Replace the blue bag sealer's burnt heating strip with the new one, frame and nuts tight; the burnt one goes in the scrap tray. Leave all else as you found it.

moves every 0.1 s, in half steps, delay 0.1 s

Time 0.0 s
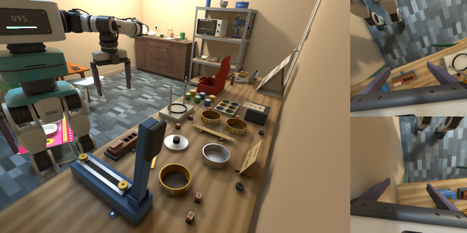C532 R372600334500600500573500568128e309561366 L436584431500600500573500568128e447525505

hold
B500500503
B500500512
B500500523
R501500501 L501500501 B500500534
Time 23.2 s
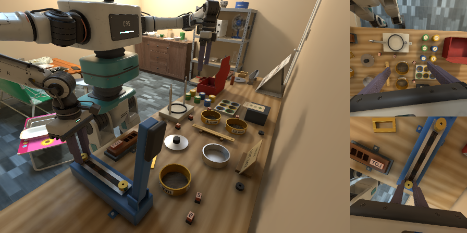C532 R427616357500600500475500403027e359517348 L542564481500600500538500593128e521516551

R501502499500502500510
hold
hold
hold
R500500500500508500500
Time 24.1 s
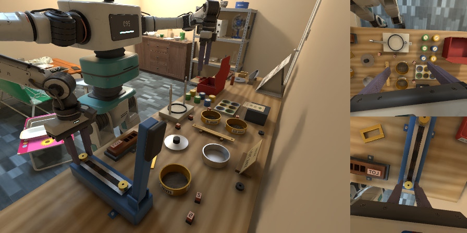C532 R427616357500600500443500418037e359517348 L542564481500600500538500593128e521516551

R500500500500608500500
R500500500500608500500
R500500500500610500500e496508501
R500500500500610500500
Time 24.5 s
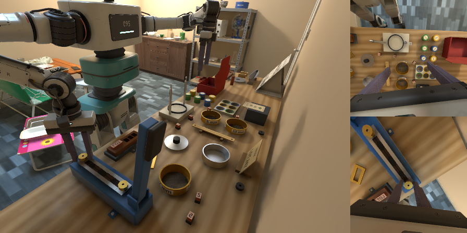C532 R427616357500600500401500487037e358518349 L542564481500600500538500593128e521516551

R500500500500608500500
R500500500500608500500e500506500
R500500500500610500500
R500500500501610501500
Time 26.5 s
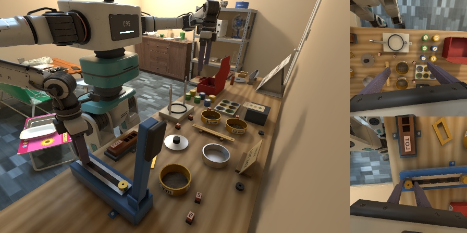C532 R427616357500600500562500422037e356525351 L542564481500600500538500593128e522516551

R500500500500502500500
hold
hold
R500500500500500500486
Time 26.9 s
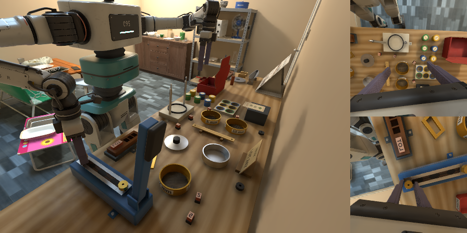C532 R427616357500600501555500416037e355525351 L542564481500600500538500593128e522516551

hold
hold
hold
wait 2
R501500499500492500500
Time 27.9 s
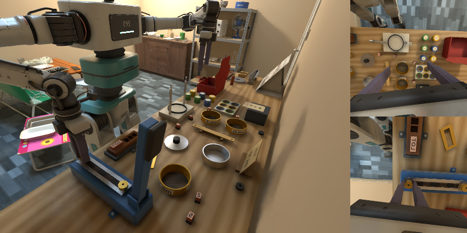C532 R427616357500600500584500446028e356524351 L542565481500600500538500593128e522517551

R500500500500400500500
R500500500500398500500e504496499
R500500500500398500500
R500500500500400500500
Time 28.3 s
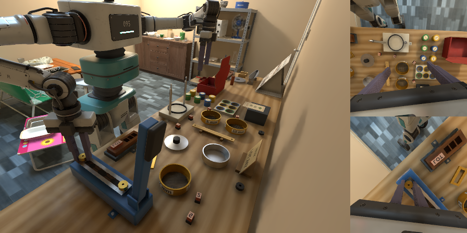C532 R427616357500600500598500521028e356522350 L542564481500600500538500593128e522516551

R500500500500400500500e501496499
R500500500500398500500
R500500500500398500500
R499500499500398500500e501496501
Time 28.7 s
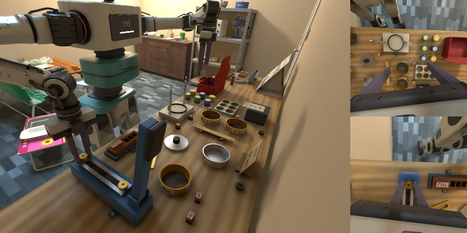C532 R427616357500600500555500584028e357521350 L542564481500600500538500593128e522516551

R499500499500400500500
R499500499499400499500
R499500499499398499500e500496500
R499500499500398500500
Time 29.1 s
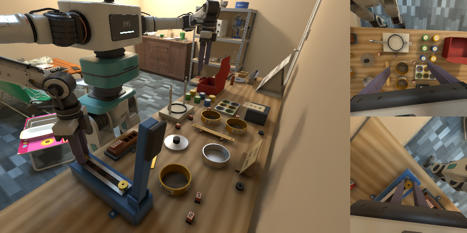C532 R427616357500600500481500598028e358520349 L542564481500600500538500593128e522517551

R499502499500400500500
R499502499499400499500e501498499
R499502499497398500500
R500502497499398499500
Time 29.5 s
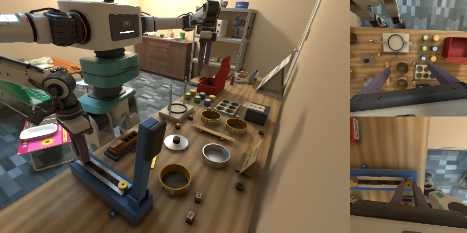C532 R427616357500600500417500556027e358519349 L542564481500600500538500593128e522516551

R500502497500400500500e501498499
R500502497500400500500
R500502497499398499500
R500502497499398499500e500498500
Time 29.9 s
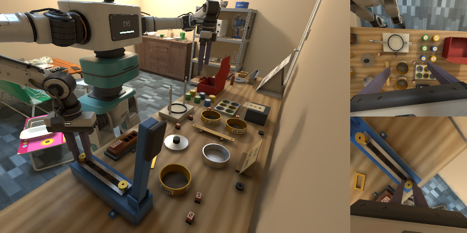C532 R427616357500600501402500482027e358518349 L542564481500600500538500593128e522517551

R500502497499398499500
R500502497499400499500
R500502497500400500500
R501502499500406500500e503500497
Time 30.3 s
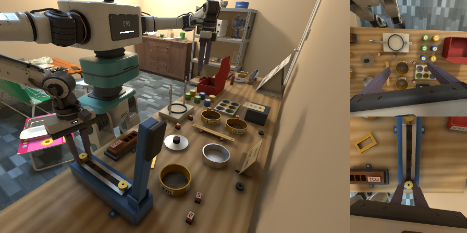C532 R427616357500600500442500418027e359517349 L542564481500600500538500593128e522516551

R501502499500442500500
R501502499499480499500
hold
R501502499500500500500
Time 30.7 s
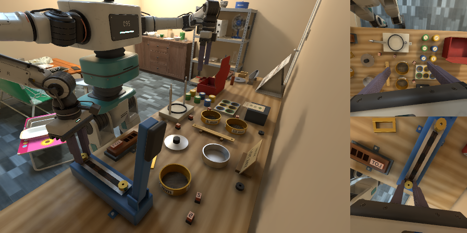C532 R427616357500600500475500403027e359517348 L542564481500600500538500593128e522516551

hold
hold
R501502499500500500510
hold
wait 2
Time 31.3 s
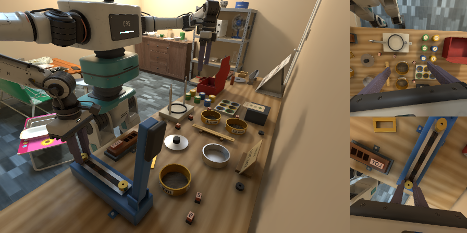C532 R427616357500600500475500403027e359517348 L542564481500600500538500593128e522516551

hold
hold
R500500500500508500500
R500500500500548500500
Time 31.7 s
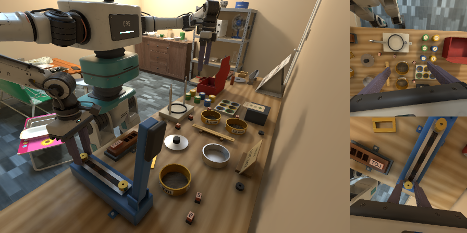C532 R427616357500600500474500403037e359517348 L542564481500600500538500593128e522516551

R500500500500588500500
R500498500500606500500e494506503
R500498500500608500500
R500500500500608500500
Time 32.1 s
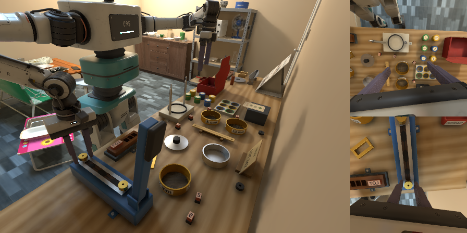C532 R427616357500600500420500439037e359517348 L542565481500600500538500593128e522517551

R500502500500610500500e497506500
R500500500500610500500
R500500500500608500500
R499500501501608501500e500508500
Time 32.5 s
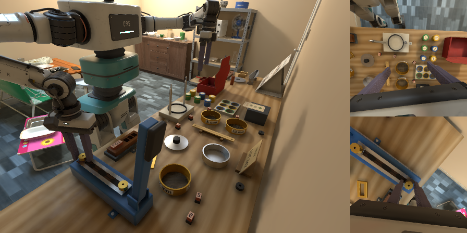C532 R427616357500600500402501519037e358518349 L542564481500600500538500593128e522516551

R500500500501610501500
R500500500500610500500
R500500500500608500500e497508500
R500500500500608500500
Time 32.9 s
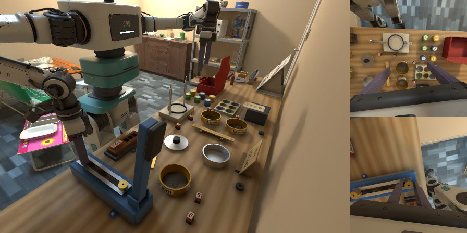C532 R427616357500600500448500586037e358519349 L542564481500600500538500593128e522516551

R500500500500608500500
R499500501501608501500e500506500
R500500500501610501500
R500500500500610500500e496510504 Le501500499
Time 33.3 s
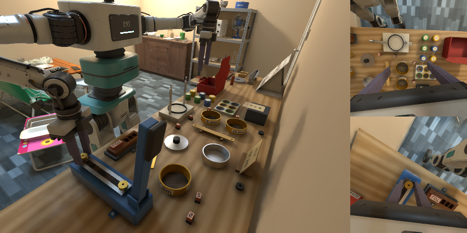C532 R427616357500600500528500596037e357520349 L542565481500600500538500593128e522517551

R500500500500608500500
R500500500500608500500
R500502500500610500500e497506503
R501500501500610500500
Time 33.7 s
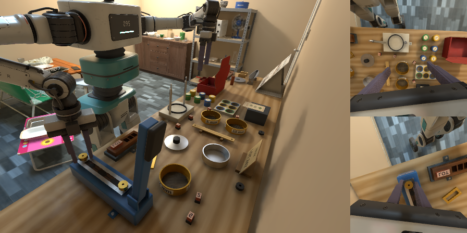C532 R427616357500600500590500543037e357522350 L542564481500600500538500593128e522517551

R500500500500608500500e496510504
R500500500500608500500
R500500500501608499500
R500500500501608499500e497510506
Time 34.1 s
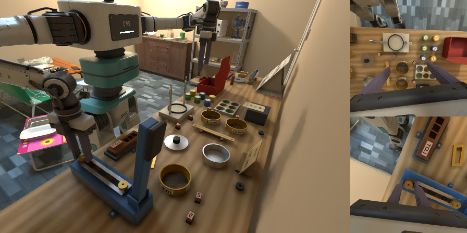C532 R427616357500600500592500462037e356524350 L542564481500600500538500593128e522517551

R500500500501602501500 Le500494500
R500500500500564500500
R500500500
R500500500500502500500
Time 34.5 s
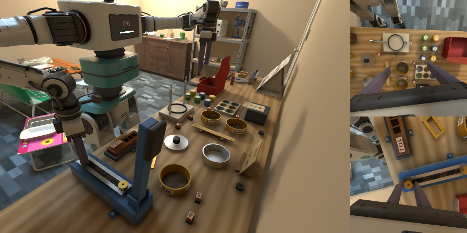C532 R427616357500600500555500416037e355525351 L542564481500600500538500593128e521516551

hold
R500500500500500500486
hold
hold
hold
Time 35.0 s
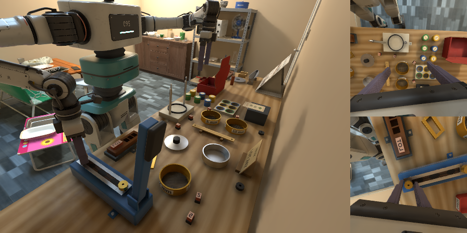C532 R427616357500600500555500416037e355525351 L542564481500600500538500593128e521516551

hold
hold
R501500499500492500500
R501500499500456500500
R501500499500418500500e501496499
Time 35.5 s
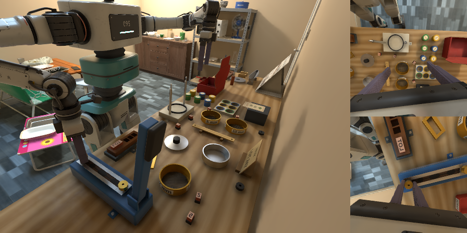C532 R427616357500600500557500418028e355525351 L542564481500600500538500593128e521516551

R500500500500402500500
R500500500500400500500
R500500500500398500500e501496499
R500500500499398499500
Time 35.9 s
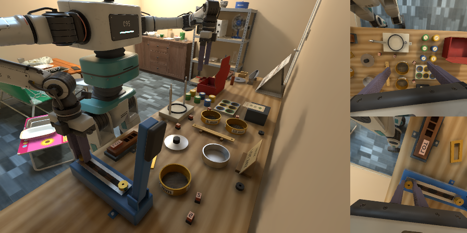C532 R427616357500600500596500473028e356523350 L542564481500600500538500593128e521516551

R500500500499400499500
R500500500500400500500
R500500500500398500500e500498500
R500500500500398500500
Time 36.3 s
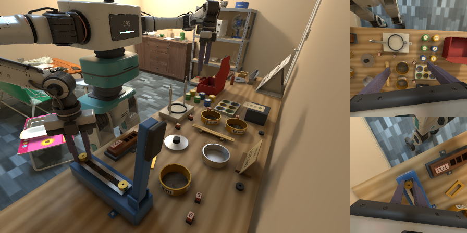C532 R427616357500600500588500548028e357521350 L542564481500600500538500593128e521516551

R500500500500400500500
R499500499500400500500
R499500499500398500500e500498497
R499500499499398499500
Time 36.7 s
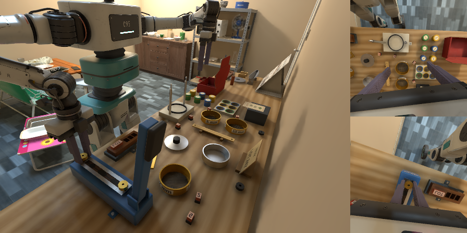C532 R427616357500600500529499596028e357520349 L542564481500600500538500593128e521516551

R499500499499400499500
R499500499499400501500e501498496
R499500499499398501500
R500500497500398500500
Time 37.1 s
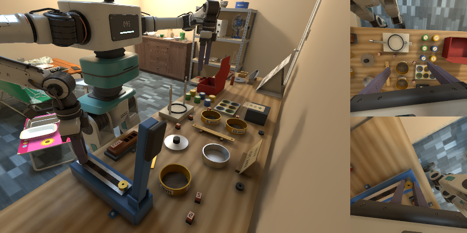C532 R427616357500600500454500589027e358520349 L542564481500600500538500593128e521516551

R500500497500400500500
R500502497499400499500e497498500
R500502497499398499500
R500502497499398499500
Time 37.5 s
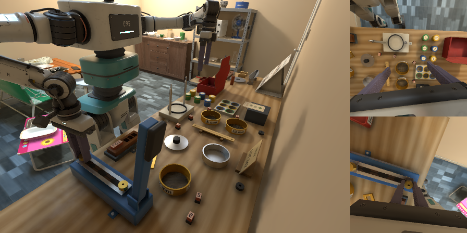C532 R427616357500600501405500531027e358519349 L542564481500600500538500593128e521516551

R500502497499398499500
R500502497499398499500e500500500
R500502497499400499500
R500502497499400499500
